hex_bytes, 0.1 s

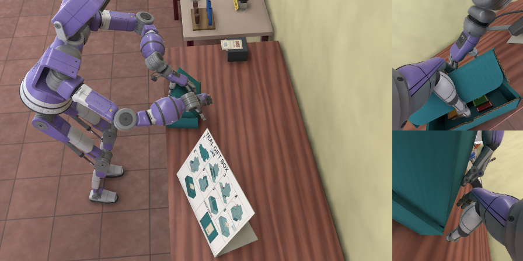R 15 1549 1335, 38 93 0, 9 -3 100, 80, tips 15 -1 124, 21 94 125, 4 94 125, -13 95 122. L -100 1502 1397, 6 99 -11, -100 6 6, 96, tips 14 11 123, 20 -106 124, 4 -108 125, -12 -106 122. Base. Camera 2399, -1 79 62, 100 2 0

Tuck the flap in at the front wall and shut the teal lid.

8008008008008008002C08008008008008008008008008008008008007FF8018107E68058001858008008008008008007FF80C801800800800800800800
